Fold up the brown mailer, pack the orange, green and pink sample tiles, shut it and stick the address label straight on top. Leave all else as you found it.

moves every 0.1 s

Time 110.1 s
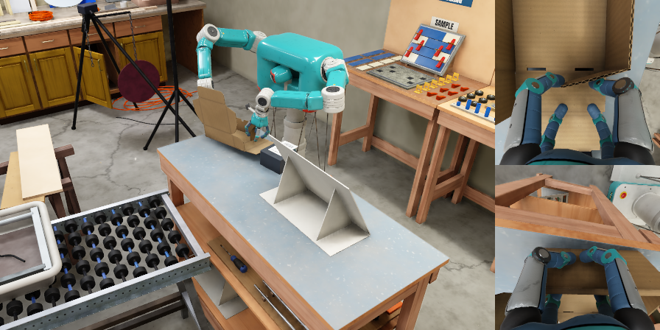C532 R452754749515597483599484500012t500488618i513500620m500513617r488500619e445659817 L504742709483597520505481598044t500528622i535500625m500470623r470500623e582683678

L478499520503499497500t500502501
L486500525503499496500t500503501i496500499
L494500527503499496500
L500500523503499497500
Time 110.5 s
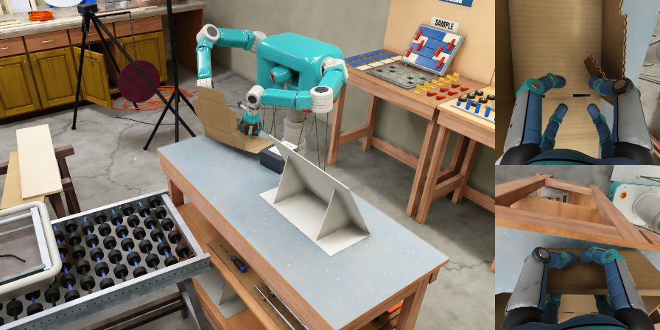C532 R452754749516597483599484500012t500488618i513500620m500513617r488500619e445659817 L498742719488596524502476597045t500529623i530500623m500470623r470500623e571685681

L503498516t500502501
L501490504
L498480496500500501500t500503501
L497472493499500501500
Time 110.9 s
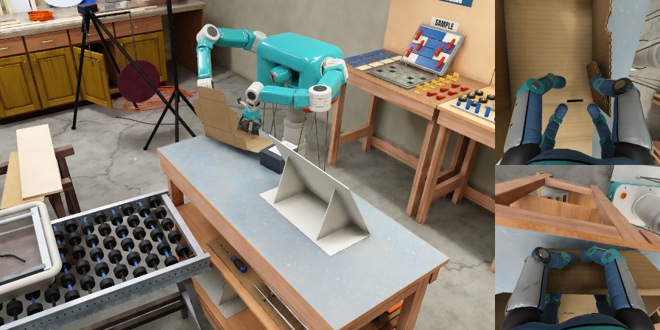C532 R452754749516597483599484501012t500488618i513500620m500513617r488500619e445660816 L498738722488596526502474597046t500530624i530500623m500470623r470500623e570683681

L499470491498500501500t500502500
R501508503500501498500 L506477481496500501500t500500499
R501508504498501497500 L514484469494501501500t500499499e521483494
R500508504497501496500 L518487463493501501500e526484493
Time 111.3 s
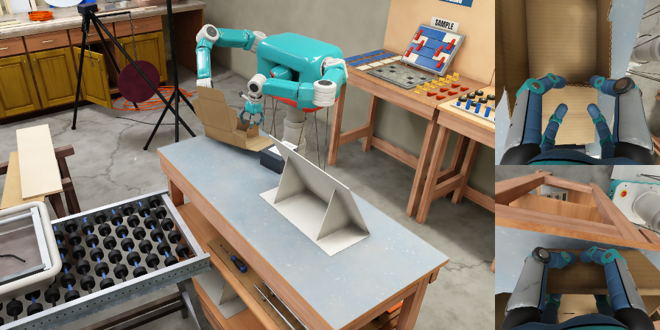C532 R452754749517597481598483501012t500488618i513500620m500513617r488500619e444660818 L501728714487597520502480598047t500531623i530500623m500470623r470500623e575676680

R501508503498500496500 L517489466494501501500t500499500e525489494
R501508503499500498500 L511493479496501500500e514495497
L503496492e505498499
Le499502500
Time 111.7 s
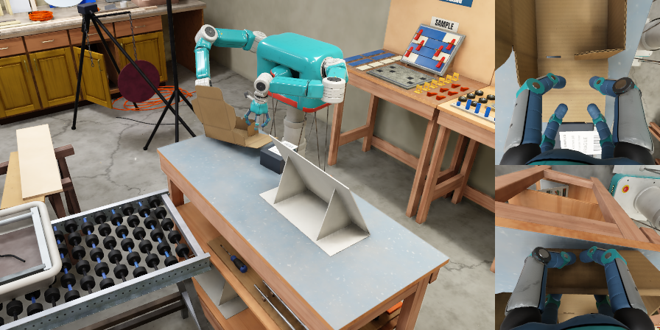C532 R452754749520596478598480502012t500488618i513500620m500513617r488500619e443661820 L505725704486598514504486599047t500530623i530500623m500470623r470500623e582673678

hold
hold
L504509477499500499500
L505518455497500500500
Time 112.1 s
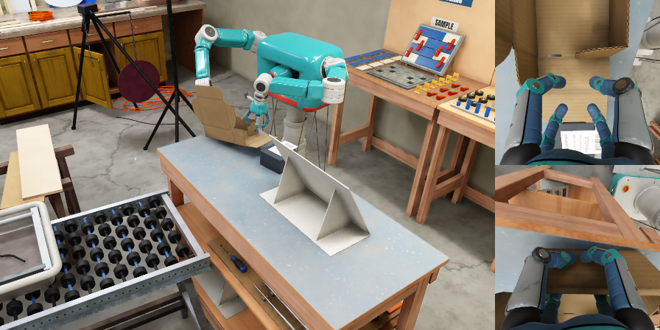C532 R452754749520596478598480502012t500488618i513500620m500513617r488500619e443661820 L506727701487598514504487599047t500530623i530500623m500470623r470500623e583674678

L493520450494501504500
L476517461490503509500
L463514490491503508500
L462512517494501505500
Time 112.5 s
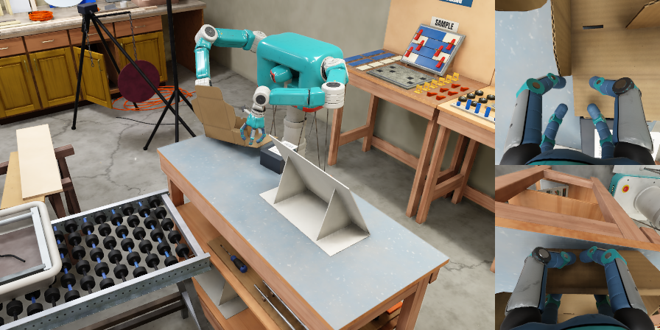C532 R452754749520596478598480502012t500488618i513500620m500513617r488500619e443661820 L498735686479598503507498600047t500530623i530500623m500470623r470500623e581679678

L484506528
L509500527
L516498528500500501500
L508501533
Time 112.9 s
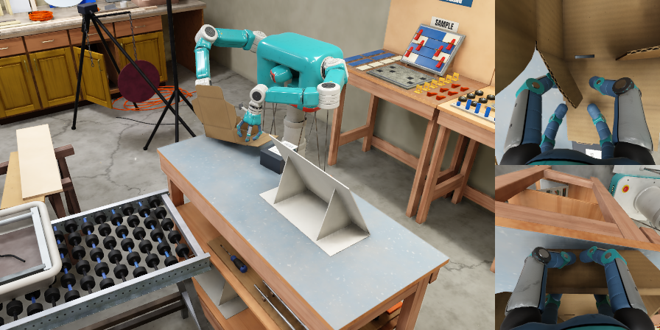C532 R452754749520596478598480502012t500488618i513500620m500513617r488500619e443661820 L497736697476597501507501600047t500530623i530500623m500470623r470500623e578680679

L495502533498501503500e490497503
R501508503501501499500 L484503530495502505500e481499506
R501508502 L475503523494503507500
L470503513493503507500i501500500
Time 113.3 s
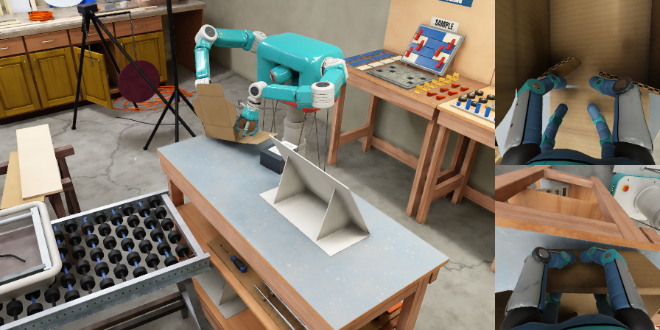C532 R452754749520595478598480502012t500488618i513500620m500513617r488500619e443661820 L491738709470595496509507599047t500530623i528500623m500470623r470500623e571680681

L473502504495502505500i502500500
L481500499497501503500
L493491499i503500500
L503480503500500500500
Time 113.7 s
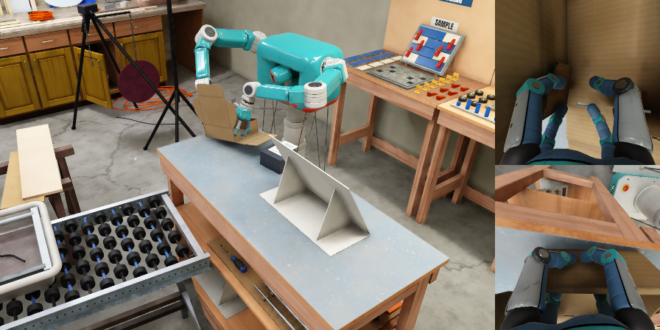C532 R452754749520596478598480501012t500488618i513500620m500513617r488500619e443661820 L483737710465593491510513599047t500530623i529500623m500470623r470500623e566680683

L505472504502499498500
L506468501503499497500i502500501
L520471488507498492500i500500501
L537475475513496488500i499500500
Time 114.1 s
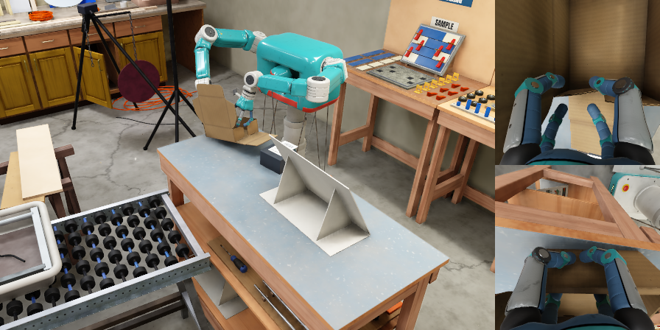C532 R452754749520595478598480501012t500488618i513500620m500513617r488500619e443661820 L488725710470595496509507599047t500530623i531500623m500470623r470500623e569674682

L546482466519495492500
L548491464522494501500
L545502466524494512500
L540510470524494520500
